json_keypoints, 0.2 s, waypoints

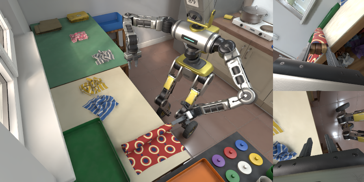R 380 -243 142, 0 0 -100, -97 26 0, 40. L 501 220 31, 97 -25 0, -11 -41 -91, 47. Base. Camera 1061 494 919, -49 -50 -72, -72 70 0
{"right": {"points": [380.3, -242.9, 261.9, 409.4, -250.5, 141.9, 351.2, -235.0, 141.9]}, "left": {"points": [384.8, 250.7, 30.8, 497.3, 206.6, 0.2, 504.5, 234.3, 61.1]}, "base": [0.0, 0.0, 0.000]}

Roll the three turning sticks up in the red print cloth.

{"right": {"points": [380.3, -242.9, 261.8, 409.4, -250.5, 141.8, 351.1, -235.0, 141.8]}, "left": {"points": [386.3, 253.6, 31.4, 500.4, 215.6, 19.5, 504.5, 231.0, 42.9]}}
